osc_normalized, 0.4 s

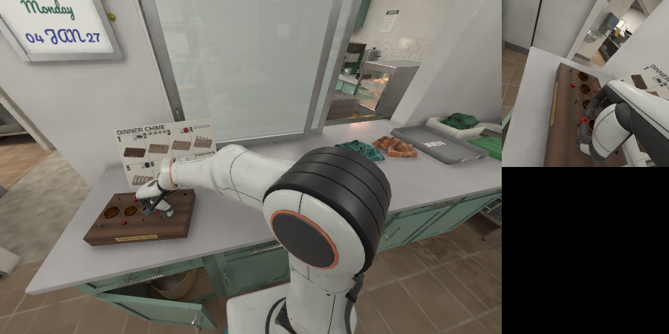R 482 402 1002, 3 6 -100, 56 82 7, 5, tips 25 46 155, 25 83 157, 9 62 96, -14 59 86, -30 57 77. Base. Camera 24 139 1563, 75 -17 -64, -21 -98 0

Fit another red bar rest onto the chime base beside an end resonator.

[0.016, 0.004, -0.041, 0.000, 0.000, 0.000, 1.00, 0.000, 0.000, 0.000, 0.000, 0.000, 0.000, 0.000, 0.000, 0.000, 0.000, 0.000, 0.000, 0.000, 0.000, 0.000, 0.000, 0.000, 0.000]
